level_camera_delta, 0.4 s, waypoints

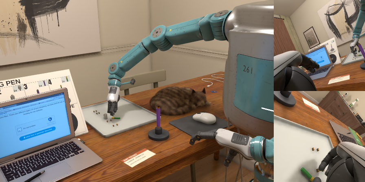R -134 508 1202, -8 100 2, -19 0 -98, 9, tips 17 30 106, 18 64 108, 6 44 74. L 202 422 693, -39 74 54, 78 58 -23, 96, tips 15 12 123, 21 -106 124, 4 -106 125. Base. Camera 535, -1 31 95, 100 4 0

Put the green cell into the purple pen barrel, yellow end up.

R500525500500500500499t500499500i499500500m500500500 L500500500 B500500500
